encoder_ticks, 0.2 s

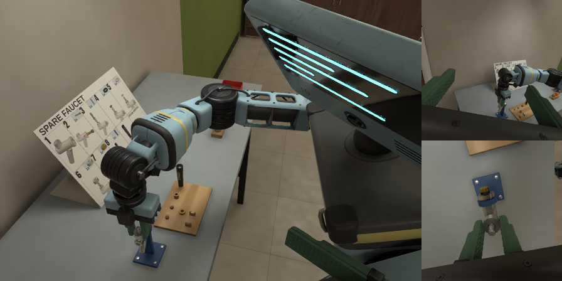R joints 113 3 -89 69 -88 91 162, 539 23 143, 0 0 -100, -99 13 0, 25. L joints 69 66 39 134 -72 85 18, 284 326 538, 80 -60 -7, -60 -79 -14, 110. Torso joints 452. Base. Camera 309 472 795, 10 -78 -62, -99 -14 1
3336,2088,1030,2828,1045,3089,3895,25,2838,2794,2487,3572,1224,3014,2256,110,452,0,0,2048

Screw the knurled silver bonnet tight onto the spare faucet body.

3338,2088,1032,2828,1047,3091,3899,0,2837,2793,2488,3573,1224,3015,2256,110,453,0,0,2048
